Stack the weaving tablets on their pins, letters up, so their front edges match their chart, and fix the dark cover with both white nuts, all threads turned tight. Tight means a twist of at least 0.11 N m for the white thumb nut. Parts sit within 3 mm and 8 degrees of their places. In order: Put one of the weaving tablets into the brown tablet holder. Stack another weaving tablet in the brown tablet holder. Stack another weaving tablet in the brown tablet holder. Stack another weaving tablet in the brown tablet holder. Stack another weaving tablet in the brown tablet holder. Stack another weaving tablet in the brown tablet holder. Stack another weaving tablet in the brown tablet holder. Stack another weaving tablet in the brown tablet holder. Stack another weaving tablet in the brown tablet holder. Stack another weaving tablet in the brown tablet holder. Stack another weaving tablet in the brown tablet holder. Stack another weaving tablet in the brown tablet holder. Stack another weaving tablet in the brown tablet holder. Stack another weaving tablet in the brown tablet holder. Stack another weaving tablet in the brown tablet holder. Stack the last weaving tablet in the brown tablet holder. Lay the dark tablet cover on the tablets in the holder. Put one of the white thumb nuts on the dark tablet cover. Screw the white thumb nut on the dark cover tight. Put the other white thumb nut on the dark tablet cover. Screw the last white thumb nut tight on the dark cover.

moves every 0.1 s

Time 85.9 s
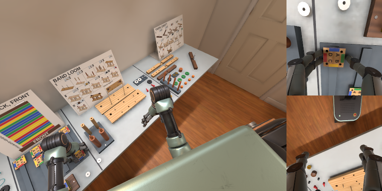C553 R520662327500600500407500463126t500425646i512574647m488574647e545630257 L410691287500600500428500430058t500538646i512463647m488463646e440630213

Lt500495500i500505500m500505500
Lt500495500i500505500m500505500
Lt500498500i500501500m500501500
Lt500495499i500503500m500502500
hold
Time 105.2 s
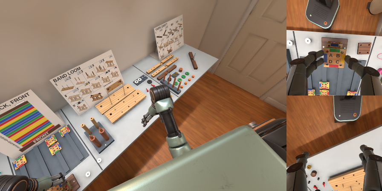C553 R520662328500600500407500463126t500425646i512574647m488574647e545630257 L404669248500600500429500429050t500534645i512467647m488467646e406606168

L502503498
L502504499
L502504499
L501504500
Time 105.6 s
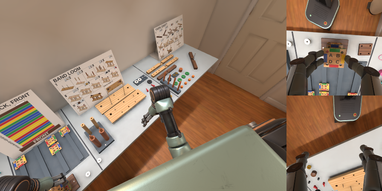C553 R520662328500600500407500463126t500425646i512574647m488574647e545630257 L405671248500600500429500429050t500534645i512467647m488467646e408608168

L501504499
L501503499
L501503499
L501503499
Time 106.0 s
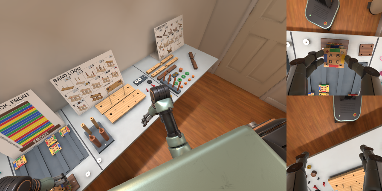C553 R520662328500600500407500463126t500425646i512574647m488574647e545630258 L405673248501600500429500429050t500534645i512467647m488467646e409609169

L501503500
L501505500
L501509500
L501512499
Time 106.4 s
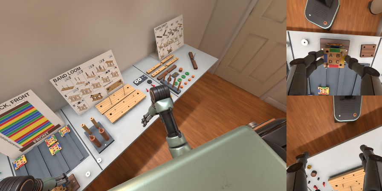C553 R520662328500600500407500463126t500425646i512574647m488574647e545630257 L405676248501600500429500429050t500534645i512467647m488467646e412611169

L501512499
L501509499t500498500i500502500m500502500
L501504499t500499500i500501500m500501500
L501501499t500502500i500498500m500498500
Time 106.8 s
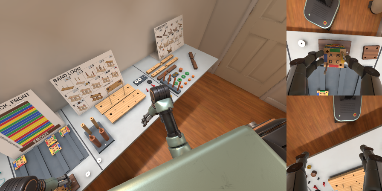C553 R520662328500600500407500463126t500425646i512574647m488574647e545630257 L405680248500600500429500429051t500535646i512466647m488466647e416613169

Lt500503500i500497500m500497500
Lt500504500i500496500m500496500
Lt500505500i500495500m500495500
hold
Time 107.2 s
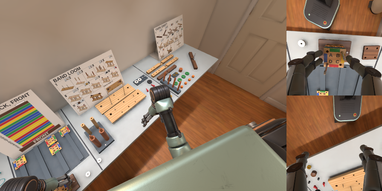C553 R520662328500600500407500463126t500425646i512574647m488574647e545630257 L405680248500600500429500429060t500539646i512462647m488462646e416613169

hold
L494492507
L485486515
L475485525
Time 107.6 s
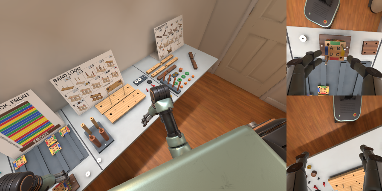C553 R520662328500600500407500463126t500425646i512574647m488574647e545630258 L401676252500600500429500429063t500541646i512461647m488460646e412613172

L468489533
L466495539
L467501541
L470505543
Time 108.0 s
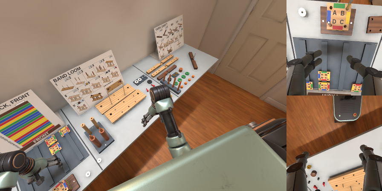C553 R520662328500600500407500463126t500425646i512574647m488574647e545630257 L387676268501600500429501429063t500541646i512461647m488460646e408618188

L472507543500501501500
L471507544
L471507544
L471507544
